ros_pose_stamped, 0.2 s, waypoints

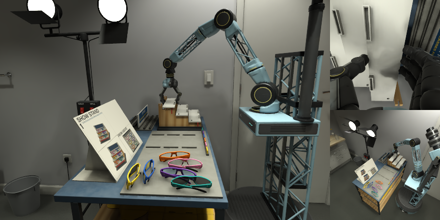R 640 -279 176, 2 -1 -100, 100 -1 2, 77, tips 0 -51 176, 30 49 178, 0 49 178, -30 49 178. Base. Camera 527 1260 452, 10 -97 -22, -99 -9 -3
pose: {position: {x: 0.6401, y: -0.2790, z: 0.1764}, orientation: {x: 0.711, y: 0.703, z: 0.004, w: 0.008}}
gripper: {position: 0.0767}
thumb: {thumb_x: 0.0000, thumb_y: -0.0513, thumb_z: 0.1757}
index: {index_x: 0.0303, index_y: 0.0486, index_z: 0.1781}
middle: {middle_x: 0.0000, middle_y: 0.0486, middle_z: 0.1781}
ring: {ring_x: -0.0303, ring_y: 0.0487, ring_z: 0.1779}
base: {forward: 0.0000, left: 0.0000, turn_left: 0.000}

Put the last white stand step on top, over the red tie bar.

pose: {position: {x: 0.6401, y: -0.2790, z: 0.1644}, orientation: {x: 0.712, y: 0.702, z: 0.003, w: 0.006}}
gripper: {position: 0.0622}
thumb: {thumb_x: 0.0000, thumb_y: -0.0197, thumb_z: 0.1698}
index: {index_x: 0.0303, index_y: 0.0318, index_z: 0.1761}
middle: {middle_x: 0.0000, middle_y: 0.0318, middle_z: 0.1761}
ring: {ring_x: -0.0303, ring_y: 0.0319, ring_z: 0.1760}
base: {forward: 0.0000, left: 0.0000, turn_left: -0.001}
